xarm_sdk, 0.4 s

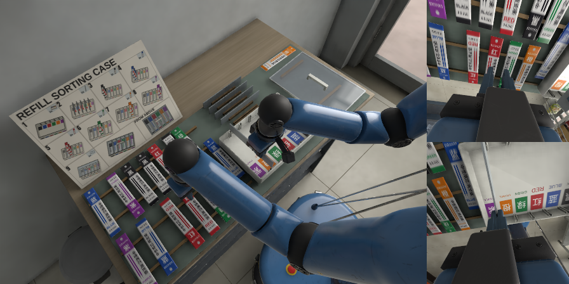R 403 45 100, 5 -1 -100, -16 -99 0, 2. L 473 268 107, 0 0 -100, -13 -99 0, 22. Base. Camera 246 395 830, 35 -34 -87, -76 -65 -5
right.set_servo_cartesian([402.5, 45.1, 100.2, 180.0, -3.2, -8.9])
right.set_gripper_position(17)
left.set_servo_cartesian([472.7, 267.6, 107.3, 179.9, 0.0, -7.2])
left.set_gripper_position(196)
base.move(0.0, 0.0, 0.0)

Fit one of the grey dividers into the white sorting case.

right.set_servo_cartesian([401.9, 43.9, 92.5, 180.0, -3.2, -8.9])
right.set_gripper_position(0)
left.set_servo_cartesian([472.8, 267.5, 107.3, 179.9, 0.0, -7.2])
